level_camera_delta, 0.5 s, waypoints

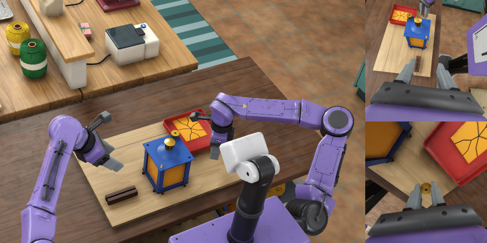R 262 1489 1326, 0 100 0, 12 0 99, 26. L -60 1305 1113, 57 77 28, 45 0 -89, 56. Camera 1566, 7 71 70, 99 -10 0

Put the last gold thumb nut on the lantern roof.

R467379476500413500486 L500500500501501499500
